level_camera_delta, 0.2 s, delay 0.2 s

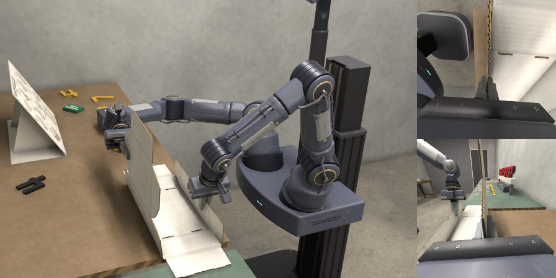R -225 692 1321, 37 14 -92, -92 -7 -38, 3. L 3 790 1202, -14 93 35, -93 0 -38, 3. Base. Camera 844, 1 43 90, 100 -2 0

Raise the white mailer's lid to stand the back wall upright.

R500501500500500500497 L500502501500500500540 B500500500
